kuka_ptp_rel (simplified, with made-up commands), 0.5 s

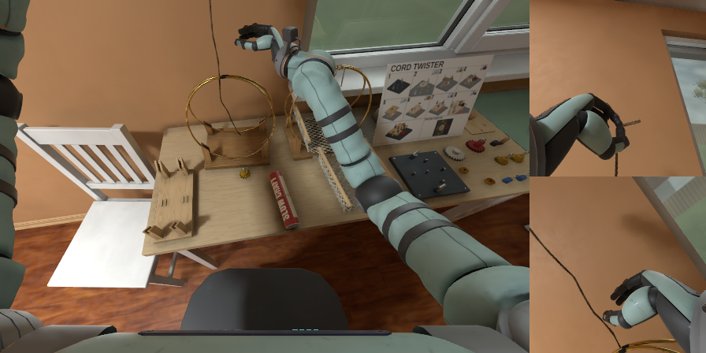R joints 58 13 -18 89 44 -40 94, 637 54 1168, 21 98 -4, 97 -20 14, 19, tips 13 23 105, 18 55 105, 4 56 105. L joints 93 50 -34 88 35 -55 108, 650 117 1456, 78 -60 -19, -51 -43 -74, 0, tips 15 -32 91, 16 -43 92, 5 -38 53. Torso joints 245. Base. Head 0 50. Camera 134 1 1357, 54 0 -84, 0 -100 0

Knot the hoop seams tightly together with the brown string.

R: PTP_REL {A1 5.68, A2 -1.08, A3 -4.95, A4 -7.72, A5 -5.50, A6 5.36, A7 4.97}
R: GRIP(18.9)
L: PTP_REL {A1 0.24, A2 0.01, A3 -0.03, A4 -0.26, A5 0.16, A6 0.10, A7 -0.20}
L: GRIP(0.5)
